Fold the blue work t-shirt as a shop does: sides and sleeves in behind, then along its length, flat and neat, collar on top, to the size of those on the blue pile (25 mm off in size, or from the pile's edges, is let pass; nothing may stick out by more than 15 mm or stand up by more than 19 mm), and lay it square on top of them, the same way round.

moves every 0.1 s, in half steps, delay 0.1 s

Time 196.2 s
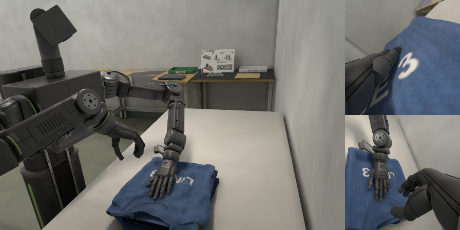C520 R463583405500600500590500544030t513518605i517560605m503561605r490561602l477563592e403549331 L482637430491596474531527591025t547413562i522379581m503372587r485379581l467397571e494571529

Li500500501m501499498
Lm501499498
L497486501m501499497
L497466501i501501502
L497446501i501501501m500498495e506468506
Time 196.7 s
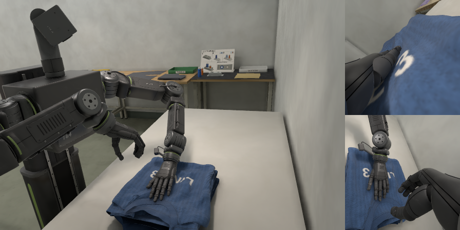C520 R463583405500600500590500544030t513518605i517560605m503561605r490561602l477563592e403549331 L482638430491596474531527591025t547413562i522379581m504372587r485379581l467397571e494572529

L497436501i501500499
L489434503i500499498m499498497
L478438510m499500501
L459450516m500502503
L444464524m500502502
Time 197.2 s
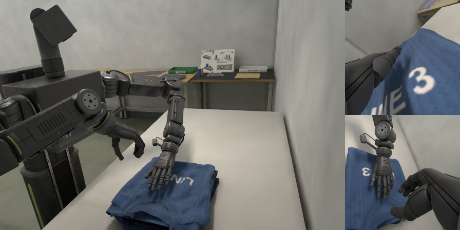C520 R463583405500600500590500544030t513518605i517560605m503561605r490561602l477563592e403549331 L480626430491596474531527591025t547413562i523381584m503370584r485379581l467397571e494565532

L433488527
L433508527
L445528522
L462542515
L480552508
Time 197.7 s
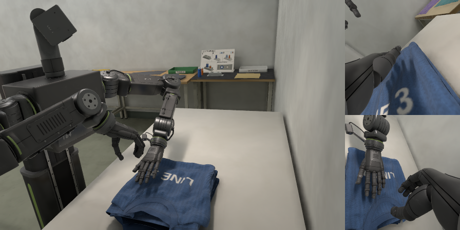C520 R463583405500600500590500544030t513518605i517560605m503561605r490561602l477563592e403549331 L470625435492596474531527591024t547413562i523381584m504372585r485379581l467397571e492565536

L491554503
L496552501
L496544501
L497536501
L497528501
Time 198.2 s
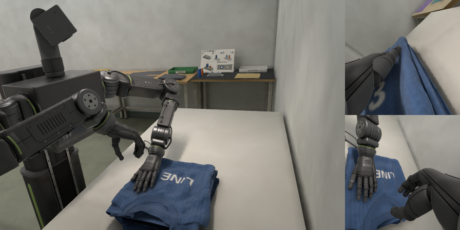C520 R463583405500600500590500544030t513518605i517560605m503561605r490561602l477563592e403549331 L467636436491596474531527591024t547413562i523381583m504371585r485379581l467397571e491571535

hold
Lm500500501r500500501
L500506500i500499497m500501502
L500504500i500498497
Lm500502503r500502502
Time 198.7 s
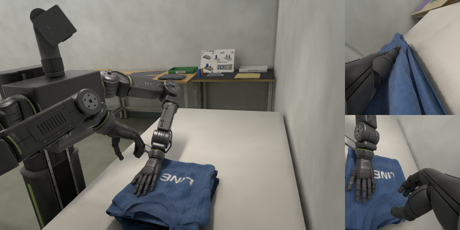C520 R463583405500600500590500544030t513518605i517560605m503561605r490561602l477563592e403549331 L467638436491596473531528591026t546413562i522379582m503370584r485377580l467397571e491572534

Li500499496
Li500499496m500503503r501502502
hold
Li501502500
Li501499500m500502502r500501502
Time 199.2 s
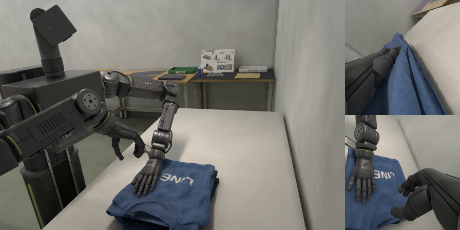C520 R463583405500600500590500544030t513518605i517560605m503561605r490561602l477563592e403549331 L468639436491596474531528591026t546413562i522378577m503371586r486379582l467397571e491572534

hold
Li500501503
L497498501m501502502
L497482501r500501500
L497464501
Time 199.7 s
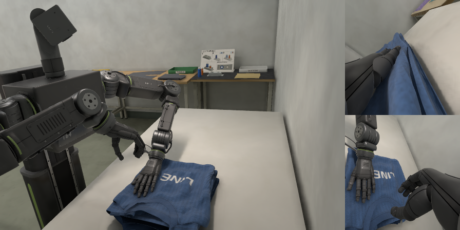C520 R463583405500600500590500544030t513518605i517560605m503561605r490561602l477563592e403549331 L468639436491596474531527591025t546413562i523379580m504372586r486379583l467397571e491572534

L498446499m500501501e506470506
L497436501m500499500r500501500e505466510
L503434511m500498499r499497496
L507440523
L515452545m499499498
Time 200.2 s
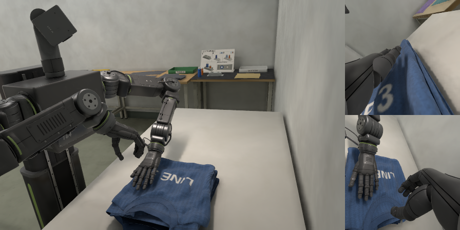C520 R463583405500600500590500544030t513518605i517560605m503561605r490561602l477563592e403549331 L468629436491596474531527591025t546413562i523380581m504371586r486383587l467397571e491567536

L522468562498502499500
L527490572m500498498r500497496
L527510572497500501500m500499498
L522530555
L515546538m500499498
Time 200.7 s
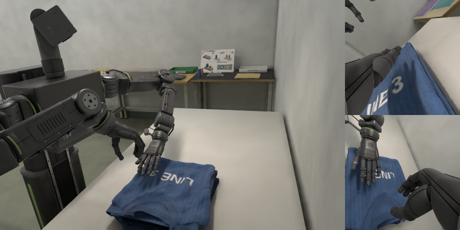C520 R463583405500600500590500544030t513518605i517560605m503561605r490561602l477563592e403549331 L472624447491596474532528591025t546413562i523380581m504372587r485381585l467397571e485560547

L507554519
L501556509m500498497
L499550502
L499544502
L497534501r500501500
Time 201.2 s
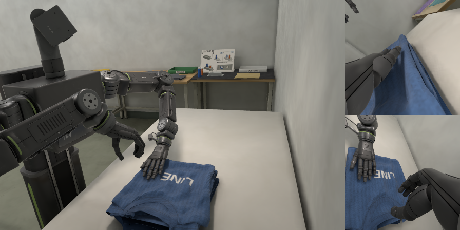C520 R463583405500600500590500544030t513518605i517560605m503561605r490561602l477563592e403549331 L474634452491596473531528591024t546413562i523380581m504373589r485381585l467397571e483564548

L497526501r500498497
L498518499m500497496r500501500
Li500500501r499497495
Lm501497496r499497495
L499504502r499500498
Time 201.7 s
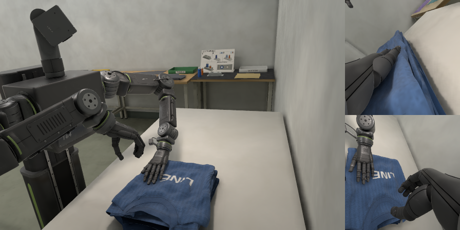C520 R463583405500600500590500544030t513518605i517560605m503561605r490561602l477563592e403549331 L474638452491596472531529591025t546413562i523379580m503372586r486380584l467397571e483565548

Lm501498496r499499497
Li499501501m500498495r499499497
Lm500498495r499499496
Li499502502m500498495r499499496
Lm501499496r499499495
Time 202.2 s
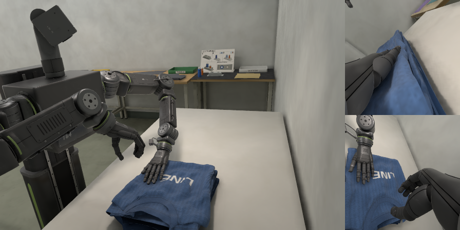C520 R463583405500600500590500544030t513518605i517560605m503561605r490561602l477563592e403549331 L474639452491596472531529591027t546413562i522379581m504369583r485377581l467397571e483566548

Lm500501500
Lm500502503r500497495
Lm500502504r500501503
L497498501m500502504r501502506l499500501
L498488499m500503505
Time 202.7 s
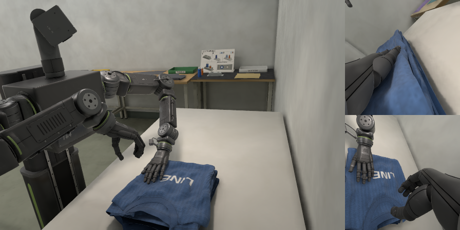C520 R463583405500600500590500544030t513518605i517560605m503561605r490561602l477563592e403549331 L474639452491596473531529591026t546413562i522379581m504369582r485376577l467397571e483566548

L498476499503500499500m500503505
L498462499505500497500m500503504r500502502l500500499
L498450499507500498500i500501501e503470503
L498442499507500498500i500500499m500501500e501464509
L498440499507500498500i500499499m500499499
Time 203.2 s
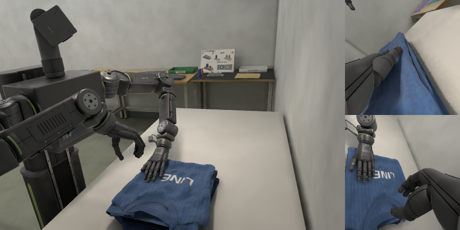C520 R463583405500600500590500544030t513518605i517560605m503561605r490561602l477563592e403549331 L474634452492596474531527591024t546413562i522381583m504372587r485379582l466397573e483563548

L498442499507500498500m500498498l500499498
L503444499509500497500m500499499
L515448500509500497500
L531452502509500497500
L551456504509500497500
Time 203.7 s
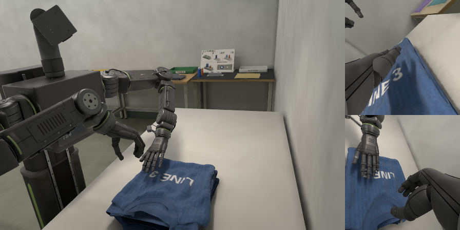C520 R463583405500600500590500544030t513518605i517560605m503561605r490561602l477563592e403549331 L475623452493598480532521592025t546413562i522380581m504371586r485379582l467398574e483557550

L570460506509500497500
L585462509509500497500
L595464512509502497500
L599466513509502497500
L597468512511500497500
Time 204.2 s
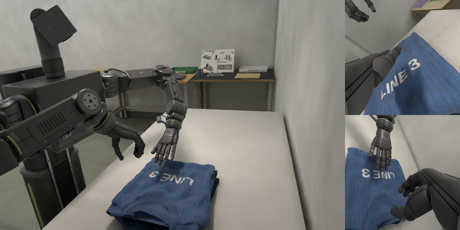C520 R463583405500600500590500544030t513518605i517560605m503561605r490561602l477563592e403549331 L491615454495599487532514594025t546413562i522380581m504371586r485379582l467398574e484554549

L589468512510500495500
L582468512510500495500
L574470511510500495500
L570472512509500497500
L566476511509500497500e520486477
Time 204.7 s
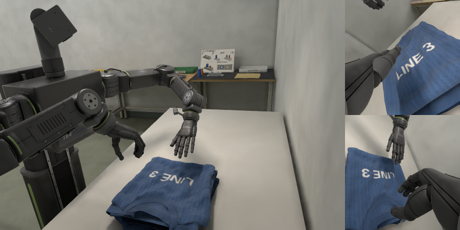C520 R463583405500600500590500544030t513518605i517560605m503561605r490561602l477563592e403549331 L507610456497600493533508594025t546413562i522380582m504371586r485379582l467398573e487553546

L562478509508500496500
L556480510508500496500
L549482510508500496500
L541484509
L534486507505498497500
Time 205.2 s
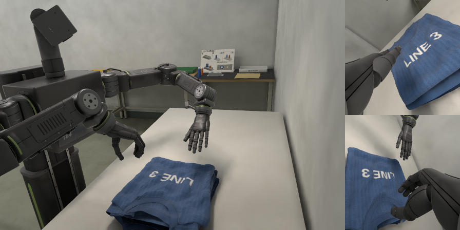C520 R463583405500600500590500544030t513518605i517560605m503561605r490561602l477563592e403549331 L519606458499600498533502594025t546413562i522380582m504371586r485379582l467398573e490551542

L522490505
L512494502
hold
hold
hold
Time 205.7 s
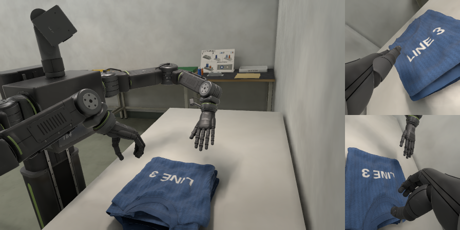C520 R463583405500600500590500544030t513518605i517560605m503561605r490561602l477563592e403549331 L524604459500600500532500595025t546413562i522380582m504371586r485379582l467397572e492550540

R501498492 L498492499
R503496484500498500500 L501484498
R507492473 L504470495
R509488465501496498500 L507460492
R512486456501494498500 L510448489
R517486449501492498500 L512442489
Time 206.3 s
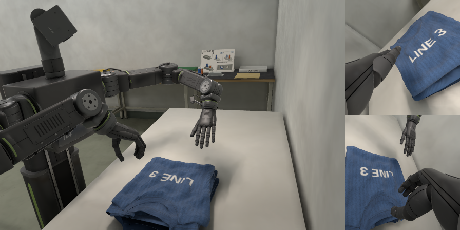C520 R464582401500600500589500545030t513518605i517560605m503561605r490561602l477563592e399548329 L525600459500600500532500595025t546413562i522380582m504371586r485379582l467397572e492549539

R518486445500492500500 L513436487
R518484443500492500500 L512436489
R517484447500494500500 L512438489e510478482
R513486452500494500500 L509444490e510476482
R510488461 L507454492
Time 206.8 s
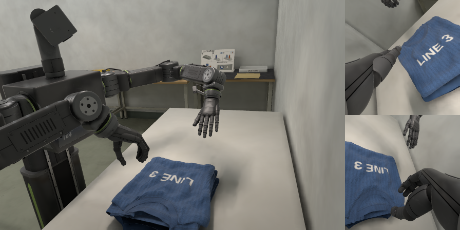C520 R468579390500600500587500550030t513518605i517560605m503561605r490561602l477563592e393548328 L528588456500600500532500595025t546413562i522380581m504371586r485379582l467397572e494545536

R508492469500496500500 L506466494
R504494480 L503478497
L501488498
hold
hold
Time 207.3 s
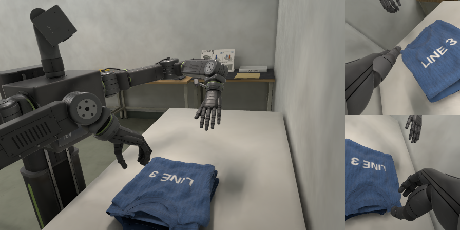C520 R470578385500600500586500552030t513518605i517560605m503561605r490561602l477563592e392548328 L529583455500600500532500595025t546413562i522380582m504371586r485379582l467397572e495544535

hold
L502504492
L509510484
L518518470
L526524460
L533530450
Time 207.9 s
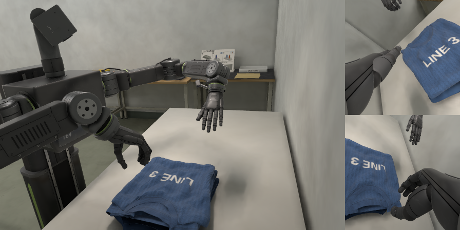C520 R470577385500600500586500552030t513518605i517560605m503561605r490561602l477563592e392548328 L531584452500600500532500595025t546413562i522380582m504371586r485379582l467397572e496544533

L540536441
L544540434
L545544431
L546544429e527518408
L545542432e524516405
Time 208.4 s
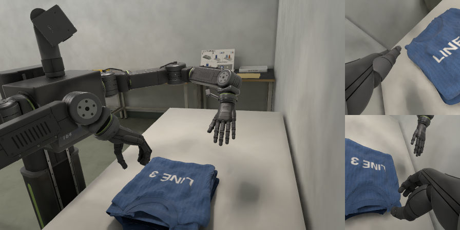C520 R470578385500600500586500552030t513518605i517560605m503561605r490561602l477563592e392548328 L539592441499600501532500595025t546413562i522380582m504371586r485379582l467397572e501547520

L541538438
L537534445
L529526455
L521518467
L512512481
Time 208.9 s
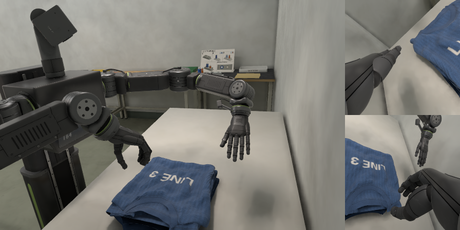C520 R470578385500600500586500552030t513518605i517560605m503561605r490561602l477563592e392548328 L547599429499600501532500595025t546413562i522380582m504371586r485379582l467397572e505550503

L505506491
hold
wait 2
Ri500501500
Rt513505500i501510501m500504501
Rt533521494i502528498m500518503r499509501l499503500
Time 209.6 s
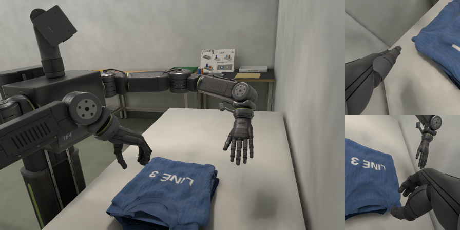C520 R470578385500600500586500552030t513518605i517561605m503561605r490561602l477563592e392548328 L548600427500600500532500595025t546413562i522380582m504371586r485379582l467397572e505551499

Rt542538481i504546486m500547496r498528500l496514498
Rt531551468i504544479m500558483r496545492l492526491
Rt503552462m501545479r496545483l492531484
Rt488536473i501512491r498528484l494526483
Rt488516489i500506495m500509492r499513490
